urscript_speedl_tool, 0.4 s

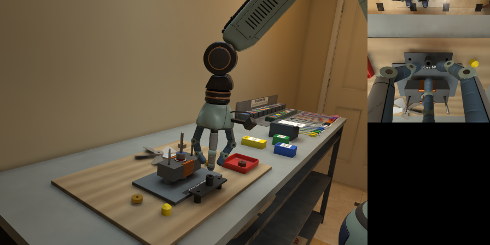R 86 249 634, 0 100 0, -92 0 -38, 32, tips 0 -24 146, 21 12 146, -21 12 147. Base. Camera 353, 2 24 97, 100 -7 0

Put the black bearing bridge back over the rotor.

speedl(in_tool([-0.001, 0.000, 0.037, 0.01, 0.00, 0.01]), a=5)
rq_move(197)
set_thumb([0.000, 0.000, 0.000])
set_index([0.000, 0.000, 0.000])
set_middle([0.000, 0.000, 0.000])
set_base([0.000, 0.000, 0.000])
